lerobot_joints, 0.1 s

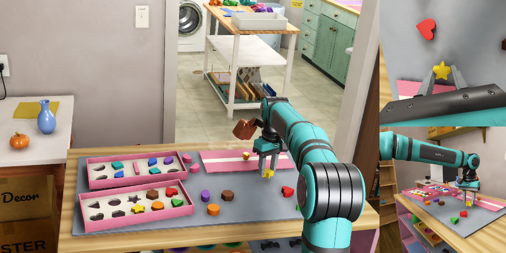R joints 1 10 91 0 79 -30, 755 -13 54, 0 0 -100, -48 87 0, 39. Base. Camera -559 338 852, 90 -5 -44, -4 -100 4
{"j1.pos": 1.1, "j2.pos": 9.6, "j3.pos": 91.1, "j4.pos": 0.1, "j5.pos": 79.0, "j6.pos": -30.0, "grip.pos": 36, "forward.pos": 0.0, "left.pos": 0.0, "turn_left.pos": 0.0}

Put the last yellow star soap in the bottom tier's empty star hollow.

{"j1.pos": -1.6, "j2.pos": 8.4, "j3.pos": 89.2, "j4.pos": 0.1, "j5.pos": 82.2, "j6.pos": -27.9, "grip.pos": 27, "forward.pos": -0.2, "left.pos": -0.1, "turn_left.pos": 0.0}
